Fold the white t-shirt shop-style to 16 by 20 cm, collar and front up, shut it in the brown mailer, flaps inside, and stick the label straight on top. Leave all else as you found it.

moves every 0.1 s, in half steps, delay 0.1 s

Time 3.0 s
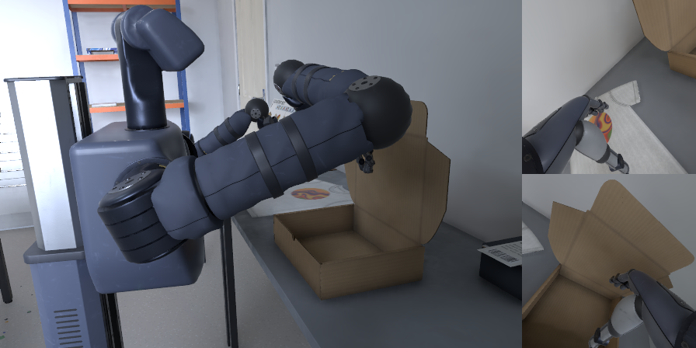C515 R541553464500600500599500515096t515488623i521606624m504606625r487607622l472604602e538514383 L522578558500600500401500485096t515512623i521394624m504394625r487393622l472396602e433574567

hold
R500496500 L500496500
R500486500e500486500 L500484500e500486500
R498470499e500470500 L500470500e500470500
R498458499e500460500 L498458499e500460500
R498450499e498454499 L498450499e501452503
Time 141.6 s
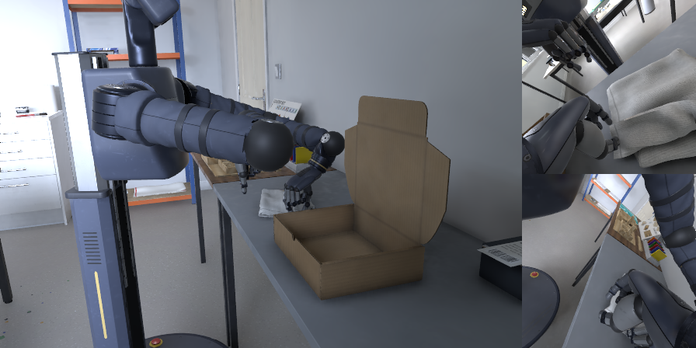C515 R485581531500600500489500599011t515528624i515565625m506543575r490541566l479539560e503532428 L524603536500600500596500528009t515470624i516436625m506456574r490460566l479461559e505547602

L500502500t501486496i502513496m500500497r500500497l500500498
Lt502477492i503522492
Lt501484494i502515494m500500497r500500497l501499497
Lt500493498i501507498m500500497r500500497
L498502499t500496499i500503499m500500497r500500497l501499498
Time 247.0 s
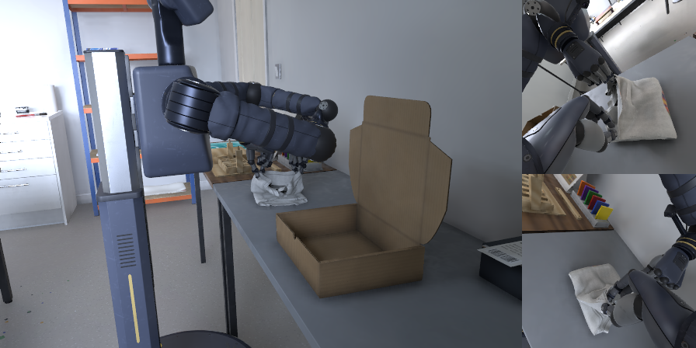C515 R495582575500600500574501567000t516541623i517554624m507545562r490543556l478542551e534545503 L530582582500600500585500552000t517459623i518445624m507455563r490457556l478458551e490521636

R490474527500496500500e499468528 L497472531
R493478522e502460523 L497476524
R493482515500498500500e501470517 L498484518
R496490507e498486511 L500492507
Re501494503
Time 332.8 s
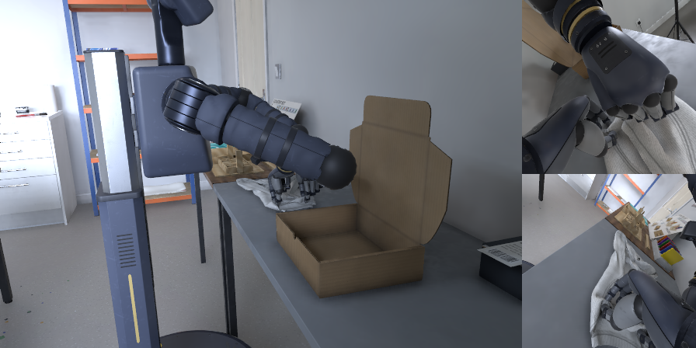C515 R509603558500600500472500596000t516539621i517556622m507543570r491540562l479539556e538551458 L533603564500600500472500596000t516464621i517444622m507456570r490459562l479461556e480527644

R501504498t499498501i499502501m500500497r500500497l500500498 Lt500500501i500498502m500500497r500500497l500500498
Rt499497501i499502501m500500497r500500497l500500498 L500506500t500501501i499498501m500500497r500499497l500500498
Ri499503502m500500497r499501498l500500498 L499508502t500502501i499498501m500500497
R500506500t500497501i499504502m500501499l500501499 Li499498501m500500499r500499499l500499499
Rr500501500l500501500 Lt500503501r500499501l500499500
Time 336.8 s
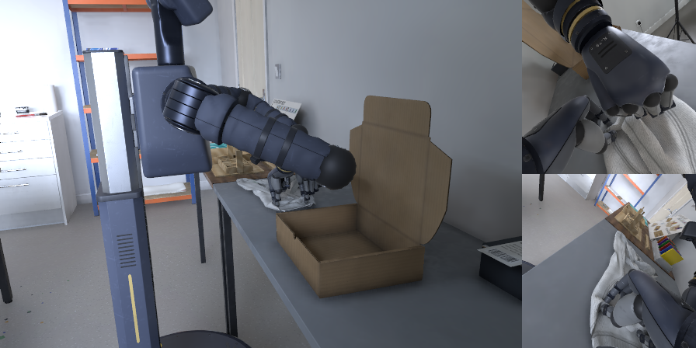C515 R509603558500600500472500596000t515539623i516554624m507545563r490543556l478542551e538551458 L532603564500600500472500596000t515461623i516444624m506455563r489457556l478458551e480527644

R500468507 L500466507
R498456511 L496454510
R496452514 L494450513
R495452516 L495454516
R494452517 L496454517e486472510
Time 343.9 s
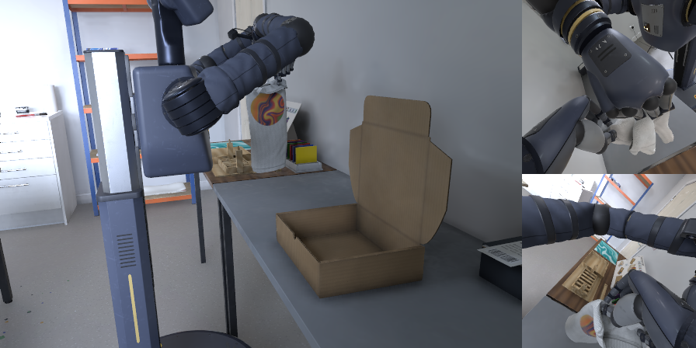C515 R491512621495599515472485595000t515539623i516554624m507545563r490543556l478542551e523482516 L514512628496599515472484595000t516460623i516444624m506455563r489457556l478458551e445497657

R501548487 L503548488
R510546469498500499500 L510546469498500499500
R514538459494500498500 L512540458495500497500
R512534455492500497500e519496467 L512534455492500497500
R513532454492500497500 L513530454490500496500
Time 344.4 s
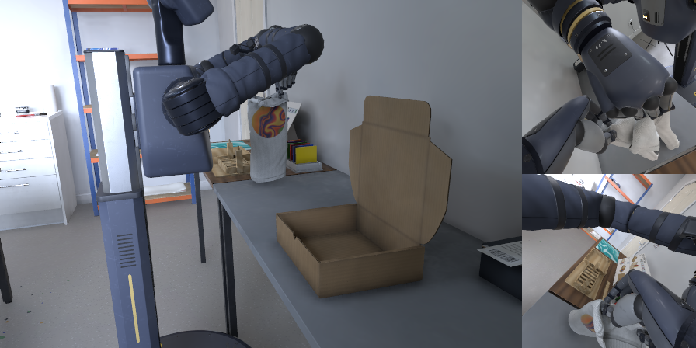C515 R493524613496599513472487595000t515539623i516554624m507545563r490543556l478542551e529485509 L516524620496599514472486595000t516460623i516444624m506455563r489457556l478458551e445501658

R514530452490500496500 L514530452490500496500e504506500
R515532450489500498500 L514532452490500496500e508502498
R514534452491500499500 L513534454492500497500
R512536455 L512536455494500498500
R512538458497500498500 L513538456
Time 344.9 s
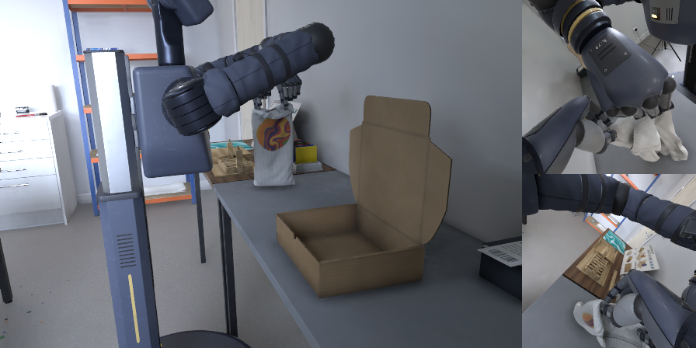C515 R497534600498600506472494596000t515539623i516554624m507545563r490543556l478542551e534486500 L520534607498600506471493596000t516460623i516444624m506455563r489457556l478458551e448503658

R512540458497500498500e513502468 L514540459497500498500
R512540458496500500500 L512540458497500498500
R512538458 L511540457496500500500
R512540458496500500500 L512540458
R512540458 L514540459497500498500
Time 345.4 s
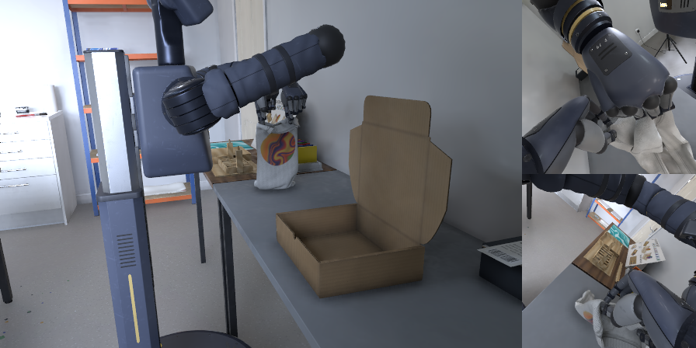C515 R500545588499600503472497596000t515539623i516554624m507545563r490543556l478542551e538489490 L524545595498600503471496596000t516460623i516444624m506455563r489457556l478458551e454506657

R512540458497500498500 L512540458
R512540458497500498500 L512540458497500498500e523506493
R511540457496500500500 L511540457e523504493
R512540458 L511540460497500498500e528506489
R511540460 L513542461e527512491
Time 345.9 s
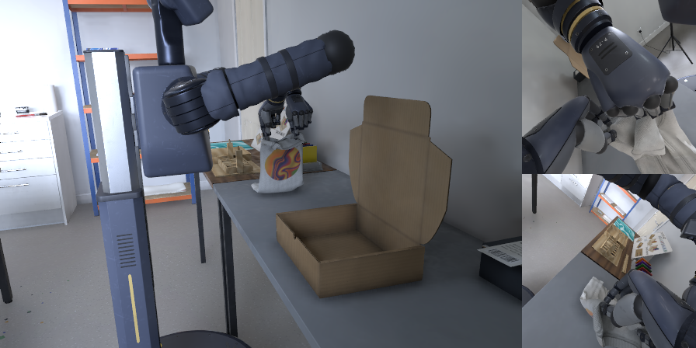C515 R503556576500600500472500596000t515539623i516554624m507545563r490543556l478542551e541493481 L527556583500600501472499596000t516460623i516444624m506455563r489457556l478458551e461508655

R511542460 L511542460
R511544460e507516467 L511542460500500500500
R511544460e506514464 L511544460
R511542460 L511542460
R511542460 L510542461
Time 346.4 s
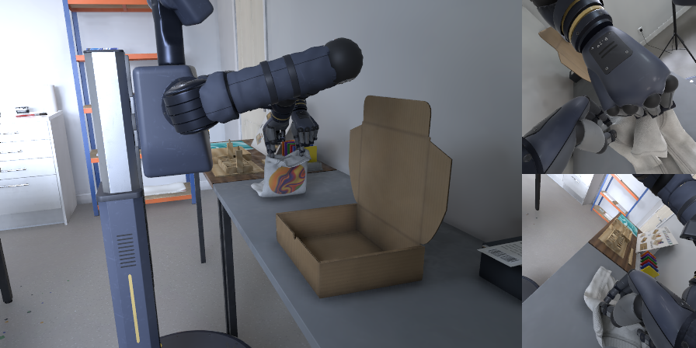C515 R507568565500600500472500596000t515539623i516554624m507545563r490543556l478542551e543498471 L530568572500600500472499596000t516460623i516444624m506455563r489457556l478458551e471512651

R511544460 L512542463
R510542461 L512542463
R510534469 L510534469e528508482
R507526478 L506526475e520504487
R503514488 L503512488
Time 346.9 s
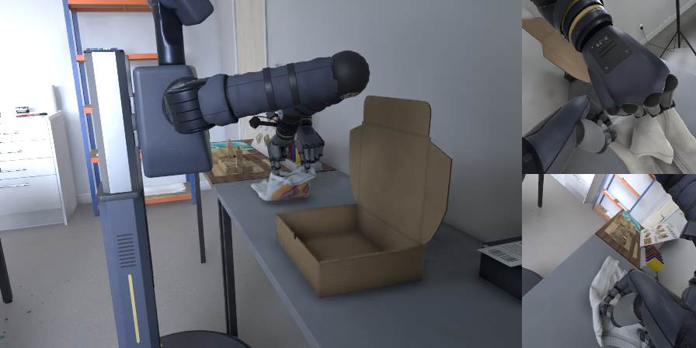C515 R509578556500600500472500596000t515539623i516554624m507545563r490543556l478542551e544504463 L533579563500600500472500596000t516460623i516444624m506455563r489457556l478458551e479515646

hold
hold
hold
hold
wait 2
R503508492 L503508492
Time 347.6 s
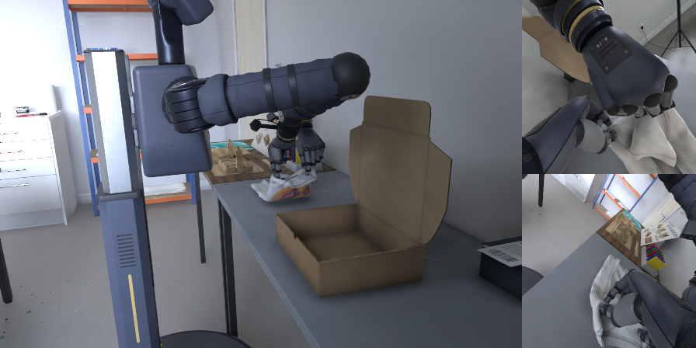C515 R509579556500600500472500596000t515539623i516554624m507545563r490543556l478542551e544504462 L533579562500600500472500596000t516460623i516444624m506455563r489457556l478458551e479515645

R505518484 L505518484
R511528476 L509528475
R514534471 L512534470
R513536468 L513536468
R512538470 L513536468
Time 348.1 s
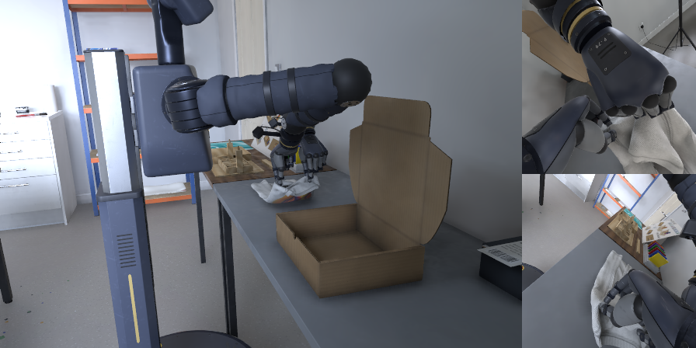C515 R512586550500600500472500596000t515539623i516554624m507545563r490543556l478542551e544510456 L536586557500600500472500596000t516460623i516444624m506455563r489457556l478458551e485519641

R512536470e496514476 L510536469e529512473
R512538470 L510538469
R509538470 L510538469
R508538472 L509538470
R506532480 L506532480
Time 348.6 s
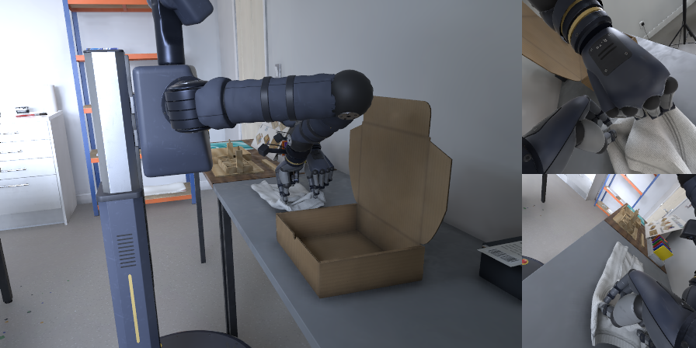C515 R515596542500600500472500596000t515539623i516554624m507545563r490543556l478542551e543515449 L539596548500600500472499596000t516460623i516444624m506455563r489457556l478458551e492525633

R504524490 L501524491
R501514498 L499514497
R500504500
hold
hold
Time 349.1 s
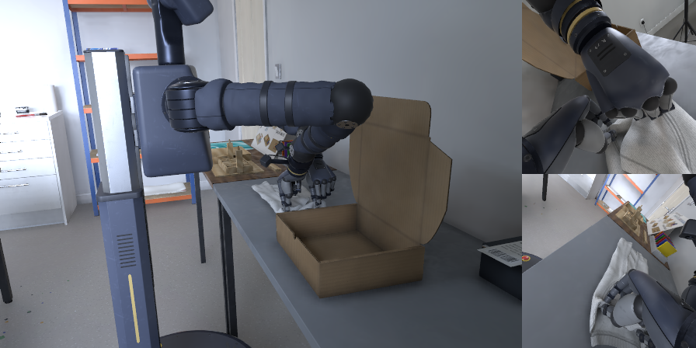C515 R516601539500600500472500596000t515539623i516554624m507545563r490543556l478542551e542517448 L539601546500600500472500596000t516460623i516444624m506455563r489457556l478458551e493527632

R500500500
Rt503523490i504479490m500500502r500499502l500499501 Lt501485494i502515494m500500502r500501502l500500501
Rt501508497i501493497m500499503r500496504l500499503 Lt500497499i500505499m500501505r500501504l501502505
Rt499496501i499504501m499499509r500498508l501497506 Lt500505501i500498501m500503508r501503507
Rt499495501i499505501m499499505r500499507l501498507 Lt500506501i500497501m500501508r500502507l501502506
Rt499494501i499506501m500500503 Lt500505501i500496501r500501505
